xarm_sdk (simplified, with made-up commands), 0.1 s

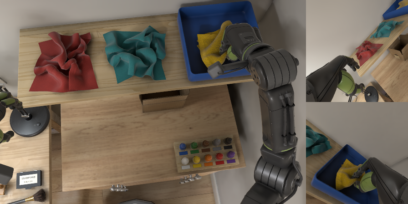R 581 -416 420, 19 -3 -98, 98 -8 20, 1, tips 6 32 124, 23 45 124, 7 53 126, -10 43 56, -22 42 51. L 501 133 442, 21 -3 -98, -92 34 -21, 48, tips 15 -15 124, 24 -78 125, 6 -78 125, -9 -41 66, -21 -39 60. Base. Camera 277 -144 1044, 31 -8 -95, -22 -98 1
right.set_servo_cartesian([580.7, -416.1, 420.4, 168.7, 0.6, 85.0])
right.set_gripper_position(11)
right.move_thumb(5.9, 32.3, 124.3)
right.move_index(23.2, 44.7, 123.8)
right.move_middle(7.5, 52.5, 126.2)
right.move_ring(-10.1, 42.7, 55.7)
right.move_little(-22.0, 42.0, 50.9)
left.set_servo_cartesian([500.7, 132.8, 441.7, -167.7, 2.6, -109.8])
left.set_gripper_position(424)
left.move_thumb(14.7, -15.3, 124.1)
left.move_index(23.8, -78.2, 125.4)
left.move_middle(6.5, -78.2, 125.1)
left.move_ring(-9.5, -40.5, 65.8)
left.move_little(-21.2, -39.1, 59.5)
base.move(0.0, 0.0, 0.0)

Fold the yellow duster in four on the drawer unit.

right.set_servo_cartesian([579.2, -415.7, 418.9, 169.6, 0.7, 85.0])
right.set_gripper_position(0)
right.move_thumb(18.1, 66.9, 110.4)
right.move_index(18.2, 33.4, 117.4)
right.move_middle(4.3, 35.1, 116.5)
right.move_ring(-10.2, 42.5, 55.8)
right.move_little(-21.4, 41.3, 51.2)
left.set_servo_cartesian([500.5, 132.7, 441.8, -167.7, 2.6, -109.8])
left.set_gripper_position(425)
left.move_thumb(14.8, -15.2, 124.1)
left.move_index(23.8, -78.7, 125.4)
left.move_middle(6.5, -78.1, 125.7)
left.move_ring(-9.5, -40.7, 65.8)
left.move_little(-20.9, -39.1, 59.0)
